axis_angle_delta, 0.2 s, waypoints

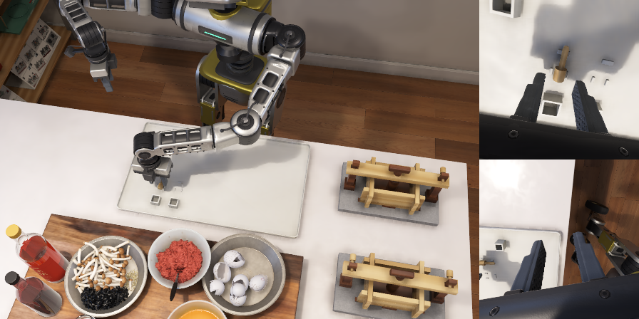R 351 -260 223, 0 0 -100, -84 -54 0, 34. L 517 -11 51, 0 0 -100, -27 96 0, 34. Base. Camera 1036 612 1432, -44 -27 -86, -46 89 -4

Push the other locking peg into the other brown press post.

right position: 0.0 0.0 0.0
left position: 0.0 0.1 -2.2; rotation: 0.23 0.73 0.64 0.1
base: 0.0 0.0 0.0
